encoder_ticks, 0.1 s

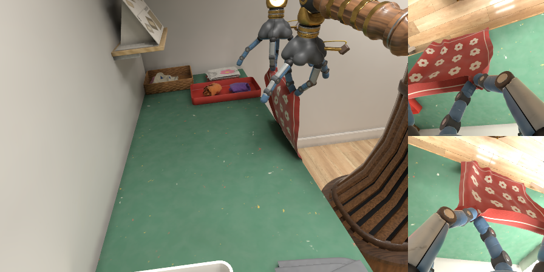R joints 46 95 -111 125 80 -62 15, 551 -128 277, 6 13 -99, 41 90 14, 0, tips 0 -11 179, 141 0 160, 0 8 176, -140 0 160. L joints 50 66 -94 126 66 -93 12, 543 107 270, 6 -12 -99, -46 88 -14, 0, tips 0 8 177, 139 0 161, 1 -12 179, -140 0 160. Torso joints 482. Base. Camera 867 926 644, 0 -85 -52, -99 7 -10
2573,3129,789,3471,2954,1338,2216,0,0,-11,179,141,0,160,0,8,176,-140,0,160,2616,2798,974,3477,2798,996,2183,0,0,8,177,139,0,161,1,-12,179,-140,0,160,482,0,0,2048

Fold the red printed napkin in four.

2568,3121,785,3451,2952,1340,2203,0,0,-6,176,141,0,160,0,-1,171,-140,0,160,2612,2795,972,3456,2792,1004,2169,0,0,3,174,140,0,160,0,-3,174,-140,0,160,482,0,0,2048
